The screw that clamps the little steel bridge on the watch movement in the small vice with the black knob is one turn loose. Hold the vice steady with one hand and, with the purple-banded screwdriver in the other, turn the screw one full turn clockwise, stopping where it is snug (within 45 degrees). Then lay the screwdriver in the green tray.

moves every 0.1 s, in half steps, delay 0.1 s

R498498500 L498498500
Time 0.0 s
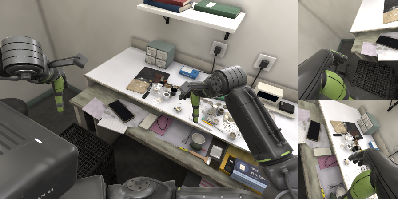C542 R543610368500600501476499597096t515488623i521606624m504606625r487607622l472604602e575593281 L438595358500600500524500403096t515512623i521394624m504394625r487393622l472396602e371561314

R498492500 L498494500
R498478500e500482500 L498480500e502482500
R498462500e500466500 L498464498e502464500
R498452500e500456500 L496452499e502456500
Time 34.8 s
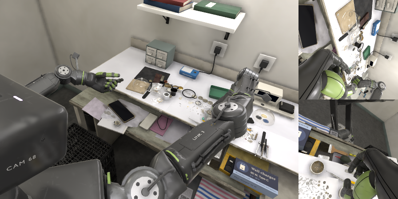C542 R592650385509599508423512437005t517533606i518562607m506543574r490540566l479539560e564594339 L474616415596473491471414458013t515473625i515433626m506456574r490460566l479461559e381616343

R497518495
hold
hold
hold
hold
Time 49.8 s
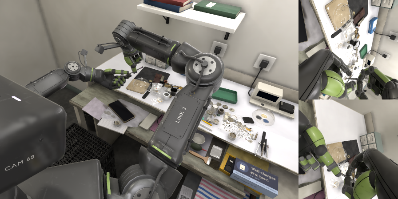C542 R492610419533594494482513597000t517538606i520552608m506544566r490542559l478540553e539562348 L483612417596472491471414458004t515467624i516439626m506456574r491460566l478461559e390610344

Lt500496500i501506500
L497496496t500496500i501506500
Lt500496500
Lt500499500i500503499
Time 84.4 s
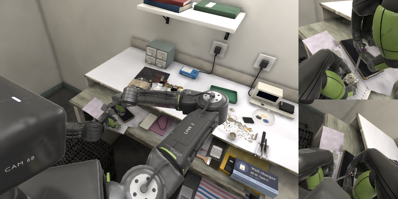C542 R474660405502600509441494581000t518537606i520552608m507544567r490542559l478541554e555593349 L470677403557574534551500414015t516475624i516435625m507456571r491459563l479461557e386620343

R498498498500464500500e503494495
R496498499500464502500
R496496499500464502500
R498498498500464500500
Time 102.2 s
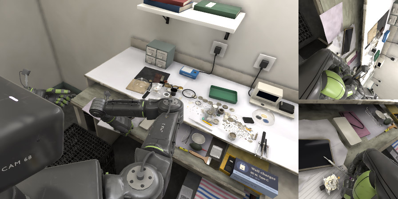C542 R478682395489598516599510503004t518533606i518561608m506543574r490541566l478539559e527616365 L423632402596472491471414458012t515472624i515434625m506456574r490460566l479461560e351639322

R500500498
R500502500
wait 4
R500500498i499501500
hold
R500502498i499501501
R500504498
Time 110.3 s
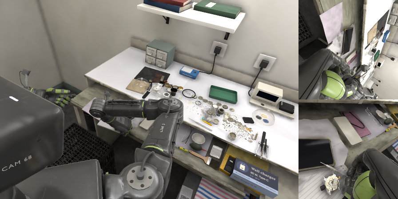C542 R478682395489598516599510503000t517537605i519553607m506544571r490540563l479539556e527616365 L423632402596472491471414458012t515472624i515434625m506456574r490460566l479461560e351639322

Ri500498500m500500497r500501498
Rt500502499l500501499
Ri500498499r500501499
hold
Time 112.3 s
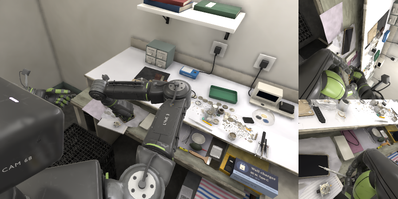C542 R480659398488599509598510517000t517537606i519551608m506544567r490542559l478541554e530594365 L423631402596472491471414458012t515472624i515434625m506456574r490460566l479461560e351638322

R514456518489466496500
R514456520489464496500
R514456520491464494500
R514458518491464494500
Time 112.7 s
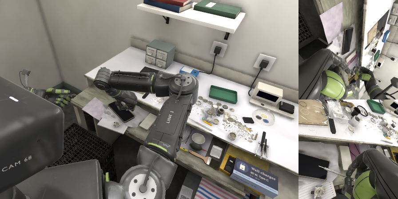C542 R483650402490600498591510541000t517537606i519551608m506544567r490542559l478541554e533587362 L423632402596472491471414458012t515472624i515434625m506456574r490460566l479461560e351639322

R511456516491464494500
R511456516491464494500
R512456518492466491500 L521492502
R512456518492466491500 L553484512
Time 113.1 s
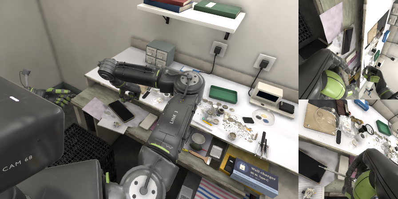C542 R487640406499599488575509566000t517537606i519551608m506544567r490542559l478541554e536582359 L423632402596472491471414458012t515472624i515434625m506456574r490460566l479461560e352638323

R511456516494464491500 L575476518
R511458516494464491500e504478491 L579476519
R511458516494464491500 L579476517
R511456516494464491500 L577476517
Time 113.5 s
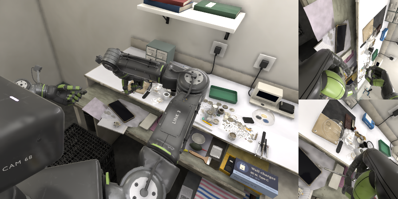C542 R490631411510598484556508583000t517537606i519551608m506544567r490542559l478541554e538578357 L439627406596472491471414458012t515472624i515434625m506456574r490460566l479461560e361636330

R511456516496464491500 L577476517500500500500
R509456515498464488500 L577476517
R509456515498464488500 L575474518
R511456514498466488500 L571476516
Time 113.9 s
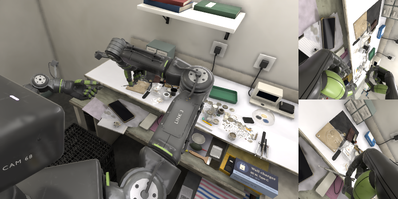C542 R493623414520597484535508593000t517537606i519551608m506544567r490542559l478541554e539576356 L454623410596472490471414458012t515472624i515434625m506456574r490460566l479461560e370633335

R511458514500466488500 L564476514
R509458513500464490500 L555478511e541468520
R509456513500464490500e506486489 L544480507e530464518
R511456512500464488500e506486489 L536480507e525464515
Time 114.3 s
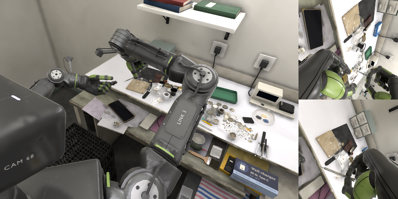C542 R496613419533594491507507599000t517537606i519551608m506544567r490542559l478541554e541573353 L470618414596473490471414458012t515472624i515434625m506456574r490460566l479461560e382625341

R508466509500474492500e505492493 L523486504e518474511
R503484504501488496500
L499498496500500500500
R497498496500500500500 L497498496
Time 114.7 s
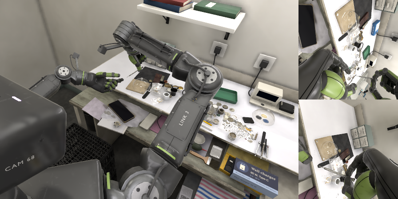C542 R498608421540592496492507599000t517537606i519551608m506544567r490542559l478541554e541572352 L474616415596473490471414458012t515472624i515434625m506456574r490460566l479461560e384622342

R497498496
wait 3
L499496496
hold
hold
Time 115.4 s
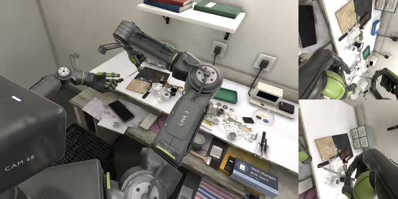C542 R498608421539592496492507599000t517537606i519551608m506544567r490542559l478541554e541572352 L474616415596473490471414458012t515472624i515434625m506456574r490460566l479461560e384622342

L499498496502500498500
L510502500504500489500t500496500i500504500
L523508502506498480500e524520499
L529508502506498478500t500500501i499500500e531518500
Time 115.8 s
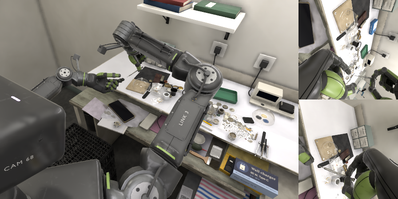C542 R498608421539592496492507599000t517537606i519551608m506544567r490542559l478541554e541572352 L477617416593466490465418456008t515470624i515436625m506456574r490460566l479461560e387625342

L527500503505498483500t500497499i500503499m500500499r500500498l500500498e531510500
L525494503502500487500t500501500i499500500m500500501r499500500l500500499e531498500
L521490502501500494500t500496499i500504499m500500499r500500499l500500499
L519486502m500500497r500499498l500500498
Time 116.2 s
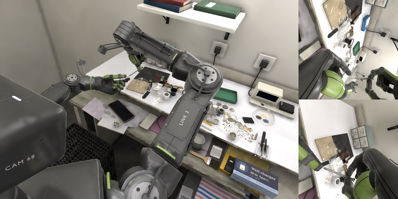C542 R498608421539592496492508599000t517537606i519551608m506544567r490542559l478541554e541572352 L482617417590457490458422454007t515469624i515437625m507457574r490460565l479461559e391626342

L516484501r500500497
L510488498i500501500m500500497r500500497l500500498
L502494498m500500497r500499498l500499498
Lt500503501i500496501m500500504r500500504l500500503
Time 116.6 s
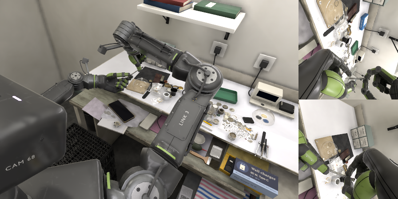C542 R498608421539592496492507599000t517537606i519551608m506544567r490542559l478541554e541572352 L485615417590457490457422454002t515466623i516441624m507456570r490460562l478460556e395623342

Lt500498500i500501500m500500503r500500503l501500502
Lt500501501i500498501m499500504r500500503l501501503
L499496496t500497499i500502499m499500500r500500499l501500500e503492504
L502496498t500496501i500503501m500500501r500500501l500500501e503486504
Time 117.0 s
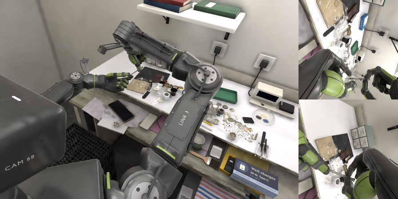C542 R498608421539592496492508599000t517537606i519551608m506544567r490542559l478541554e541572352 L485615417590457490457422454003t515466624i516439625m506457574r490460565l479461559e395623342

L500496498
Lt500497500i500503500
Lt500494500i501506500
hold
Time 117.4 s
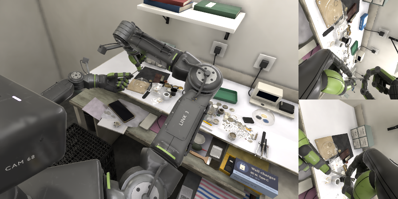C542 R498608421539592496492507599000t517537606i519551608m506544567r490542559l478541554e541572352 L485614418590457490457422454000t515461625i516443626m506456574r490460566l479461560e395622343

Lt500499500
Lt501496498i501505498m500500499r500500499l500500499
Lm500500497r500500497l500500497
Lt500491498i500506498
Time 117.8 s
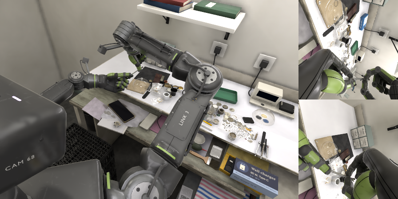C542 R498608421539592496492507599000t517537606i519551608m506544567r490542559l478541554e541572352 L485614418590457490458422454000t515461625i517445626m506456573r490460565l479461559e395622343

Rt501502499 Lt500492498m500500497r500500497l500500497
Rt500501500i500499500
Rt500499500i500501500
Rt500497500i500503500 Lt501494498i501508498m500500498r500499499l500499499
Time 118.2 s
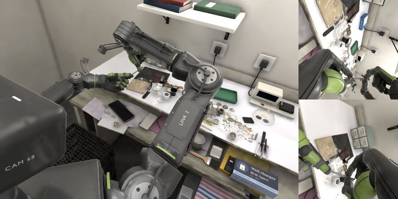C542 R498608421539592496492507599000t517537606i519552608m506544567r490542559l478541554e541572352 L485614418590457490458422454000t515460625i516444626m506456570r490460562l478461556e395622343

Rt500494500i499505500
Rt500491502i499511500m500500502r500500502l500499502
Ri499509500m500499504r500500503l501498503
Rt500499500m500498504r500500503
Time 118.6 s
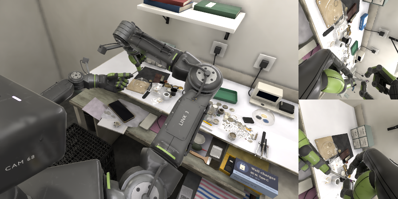C542 R498608421539592496492507599009t517528608i518562608m506543569r490541561l479540556e541572352 L485614418590457490458422454000t515460625i516445626m506456568r490459561l478460555e395622343

R499496496500498502500t500502499m500500505l501499503
R500488498499494515500r500500502l500500502
R500480498499490527500t500501499
R502480498498490533500m500501501r500500502l500500501
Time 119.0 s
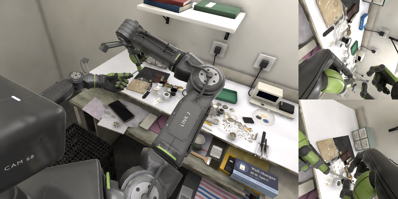C542 R498607421533594497489507599008t517530607i518563608m506543573r490541564l479539558e543573351 L485614418590457490457422454000t515460625i516445626m506456568r490459561l478460555e395622343

R504486497499488535500l500500501
R504488499499488537500r500499501
R504490499499488535500
R504490499499488535500r500499501
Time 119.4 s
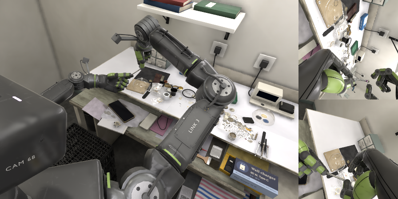C542 R498604421504600498477503597008t517531606i518564608m506544574r490541565l479539559e552579347 L486614418590457490458422454000t515460625i516445626m506456568r490459561l478460555e395622343

R504490497499488535500
R506492499499488535500
R506494499499488535500
R506496499499488535500e523524483
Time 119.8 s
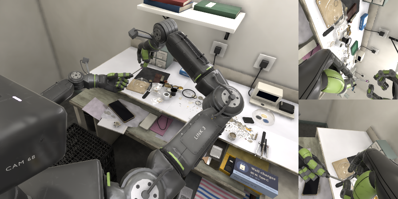C542 R498603422482598497470498595008t517531606i518564608m506544574r490540566l479539559e557584344 L485614418590457490458422454000t515460625i516445626m506456568r490459561l478460555e395622343

R506496499499488535500
R506494499499488535500
R506498499499490535500
R506500499499490537500
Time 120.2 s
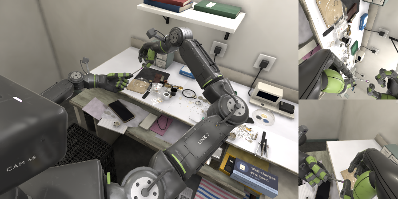C542 R499602422458590493463490592008t517531606i518564608m506544574r490540566l479539559e561589341 L485614418590457490458422454000t515460625i516445626m506456568r490459561l478460555e395622343

R506500499499488537500
R508500498499488535500
R508502498499488535500
R508508500499488535500
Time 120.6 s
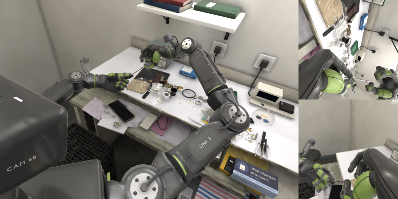C542 R500603422436576488459480589008t517531606i518564608m506544574r490540566l479539559e564595339 L485614418590457490458422454000t515460625i516445626m507456568r490459561l478460555e395622343

R508510500498488533500
R506506499500494520500
hold
hold
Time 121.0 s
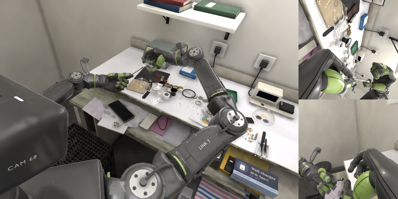C542 R501604422424563484459472587008t517531606i518564608m506544574r490540566l479539559e565600339 L486615418590457490458422454000t515460625i516445626m506456568r490459561l478460555e395622343

hold
hold
hold
R496500491506508501500t500502499i500498499
R491500485513516502500t500503499i500497499m500500497r500500497l500501498
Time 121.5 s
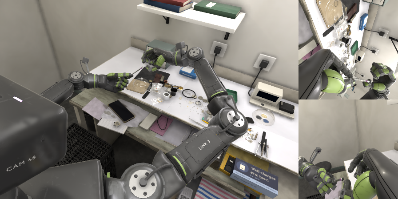C542 R501604422424563484459472587008t517531606i518563608m506544574r490540566l479539559e566601337 L485615418590457490458422454000t515460625i516445626m506456568r490459561l478460555e395622343

R489502484512516500500t500501500i500498500m499500500r499500500l501500500
R487506486508512500500i500500501m500500501r500500501l500500501
R484510491
R482510493502502500500
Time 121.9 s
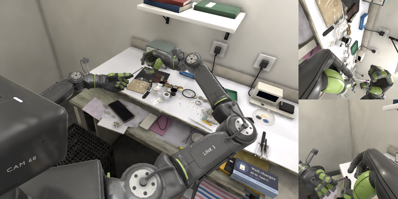C542 R499606420423563497468465588005t517532606i518562608m506543574r490540566l479539559e570602332 L485614417590457490458422454000t515460625i516445626m506456568r490459561l478460555e395622343

R483510495
R485508495
R489504496
hold
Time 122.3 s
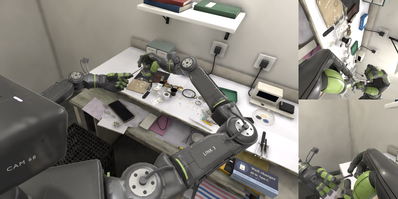C542 R496608420423563498468465588005t517532606i518562608m506544574r490540566l478539560e569602332 L485614418590457490457422454000t515460625i516445626m506456568r490459561l478460555e395622343

hold
hold
R495498497
Rt500505500i500494499
R495498497
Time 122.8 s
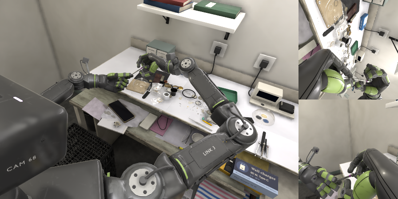C542 R495609420423563498468465588004t517533606i518561608m506544574r490540566l478539560e569602332 L485614418590457490458422454000t515460625i516445626m506456568r490459561l478460555e395622343

Ri501495500
Ri500495500
Ri500495500
Rt500501500
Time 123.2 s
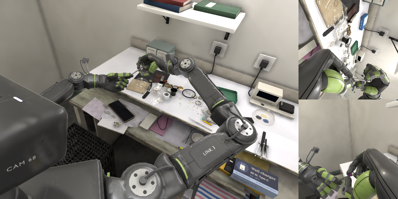C542 R495609420423563498468465588000t517537606i519555608m506544574r490540566l478539560e569602332 L485614418590457490458422454000t515460625i516445626m506456568r490459561l478460555e395622343

Rt500499500i500499499r500500499
Rm500500498r500500498l501500498
Rt501502499i501498499r500500497
Rm500500497l500500498
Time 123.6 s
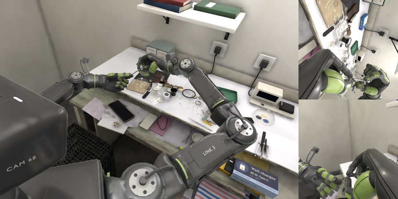C542 R495609420423563498468465588000t517536606i519554608m506544573r490540565l479539559e569602332 L485614418590457490458422454000t515460625i516445626m506456568r490459561l478460555e395622343

hold
Ri500498499
Rl500501499
Rt500502499i500497499r499501499
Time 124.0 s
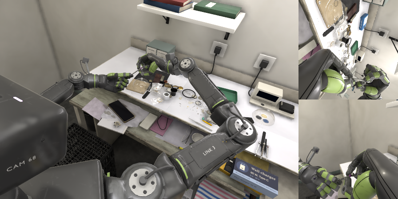C542 R495609420423563498468465588000t518537606i519553608m506544571r490540563l478540557e569602332 L485614418590457490458422454000t515460625i516445626m506456568r490459561l478460555e395622343

Rt500504498i500496498m500500498r499501498l501501498
Rm500500497r500500497l501501498
Rt501505498i501496498m500500497r500500497l500501498
Rm500500497r500501497l500500498
Rm500500497r500501497l500500498
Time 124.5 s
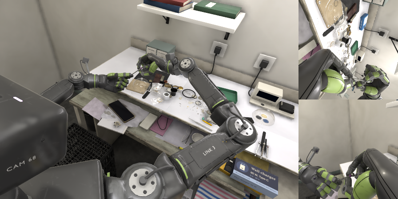C542 R495609420423563498468465588000t518537606i519552608m507544567r490541560l478541554e569602332 L485614418590457490458422454000t515460625i516445626m506456568r490459561l478460555e395622343

Rm500500497l500501498
hold
Rm500501498r500501498l500501498
Lt502495499i501505499
Lt500498500i500502500
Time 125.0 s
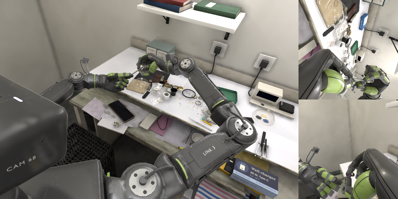C542 R495609420423563498468465588000t518538606i519552608m507545563r490542556l478542551e569602332 L485614418590457490458422454000t515460625i516445627m506456568r490459561l478460555e395622343

Lt500501500i500499500
Lt500503500i500497500
Lt500505500i499495500
Lt500508499i499492499m500500503r500500502l500500502
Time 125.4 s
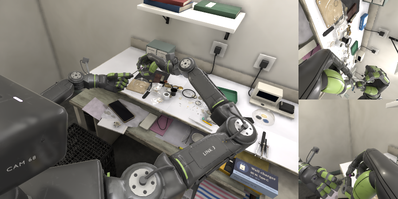C542 R495609420423563498468465588000t518538606i519552608m507545563r490542556l478542551e569602332 L485614418590457490458422454000t515463625i516443626m507456568r490459561l478460555e395622343

Lt500505499i499495499m500501503r500501503
Lt500502499i500498499m500501503r500501503
Lm500500502l500500502
Lm500500502r500500502l501501503
hold
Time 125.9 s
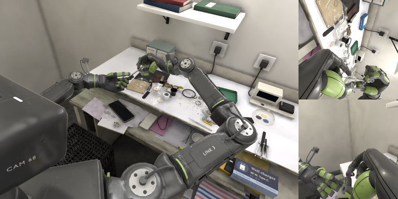C542 R495609420423563498468465588000t518538606i519552608m507545563r490542556l478542551e569602332 L485614418590457490458422454005t515468624i516438625m507457572r491460564l478460558e395622343

Lm500499502
hold
L495500495t500507500i499493500
L484508493t500508500
L472518493e477506496
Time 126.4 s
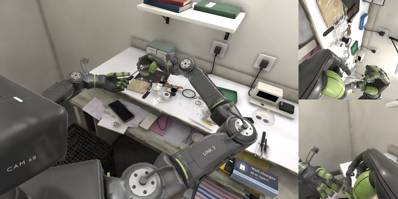C542 R495609420423563498468465588000t518538606i519552608m507545563r490542556l478542551e569602332 L485615417590457490457422454011t515472624i515435625m507456575r491460566l479461560e395622343

L466524493502498502500e465502497
L472522491505498505500i500499500e469502496
L484514491e487508496
R499496496 L495502495502500502500e507516496
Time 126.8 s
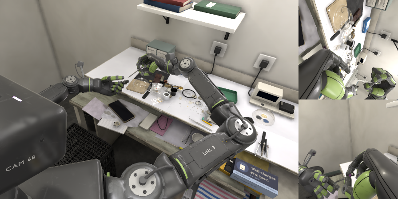C542 R495609420423564498468465588000t518538606i519552608m507545563r490542556l478542551e569602332 L479620416591459490460422452017t515476624i515431625m507456575r491460566l479461560e387624342

Le518520496
Lt500502500i500498500e520520496
L493504495503498505500t500507500i500493500
L486516491511496512500i500493500e486516493
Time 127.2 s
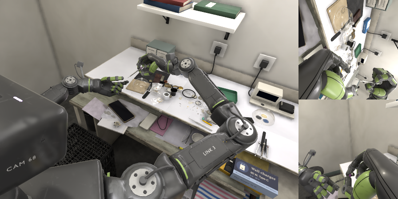C542 R495609420423563498468465588000t518538606i519552608m507545563r490542556l478542551e569602332 L479621416592461490462422450021t515478624i515428625m507456575r491460566l479461560e388628341

L485522487518494519500
L489524486521492522500
R496498493502492498500 L493524485522492526500
R491498487505478493500e485494519 L493524485522490526500
